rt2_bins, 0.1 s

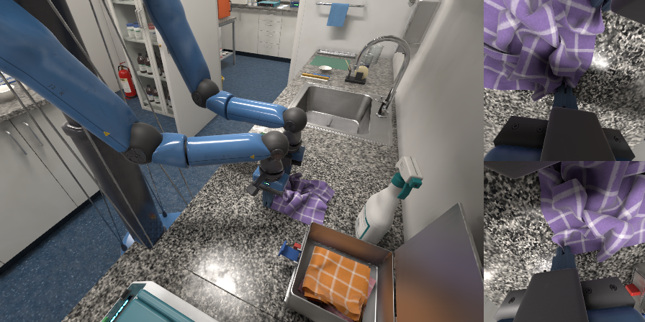R 526 15 13, 2 -1 -100, 99 -11 2, 3. L 548 158 13, 3 0 -100, -100 1 -3, 3. Base. Camera 614 -431 580, -28 70 -66, 93 38 1

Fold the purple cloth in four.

0 128 128 128 128 128 128 244 128 128 128 128 128 128 255 128 128 128
